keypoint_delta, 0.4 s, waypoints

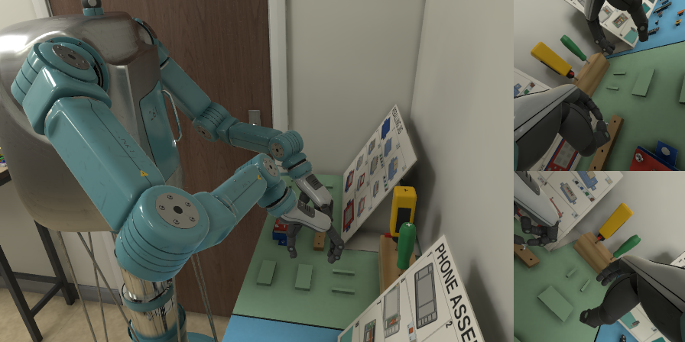R 89 519 630, 1 100 0, 99 -1 -14, 64, tips 16 7 124, 21 86 125, 5 86 126. L 122 564 794, 1 100 -1, -74 1 68, 0, tips 18 -36 106, 19 -54 108, 7 -43 67. Base. Camera 624, -3 45 89, 100 6 0

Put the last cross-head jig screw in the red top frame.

R501499501495501499504501500t500500500i501501500m500500500 L461490590498500500498500500t501495497i501505497m500500496 B500499500
